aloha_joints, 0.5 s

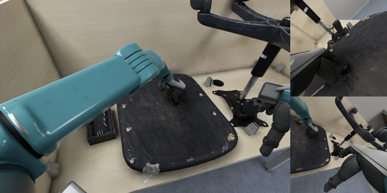R joints 116 33 -85 128 -106 96 -86, 427 -85 345, 0 0 -100, 100 0 0, 96, tips 15 -12 123, 21 106 124, 4 106 125. L joints 99 -9 146 42 88 49 88, 674 179 90, 0 0 -100, -69 72 0, 44, tips 15 -16 125, 21 -76 126, 4 -76 125. Torso joints 286. Camera 147 42 596, 62 37 -69, 51 -86 0
[1.731, -0.158, 2.543, 0.732, 1.532, 0.859, 1.538, 0.46, 0.015, -0.016, 0.125, 0.021, -0.076, 0.126, 0.004, -0.076, 0.125, 2.018, 0.570, -1.476, 2.236, -1.854, 1.673, -1.505, 1.00, 0.015, -0.012, 0.123, 0.021, 0.106, 0.124, 0.004, 0.106, 0.125, 0.286]

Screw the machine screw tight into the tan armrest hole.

[1.809, -0.182, 2.544, 0.823, 1.538, 0.883, 1.518, 0.64, 0.015, -0.008, 0.124, 0.021, -0.085, 0.125, 0.004, -0.085, 0.125, 2.018, 0.570, -1.476, 2.236, -1.854, 1.673, -1.505, 1.00, 0.015, -0.012, 0.123, 0.021, 0.106, 0.124, 0.004, 0.106, 0.125, 0.286]
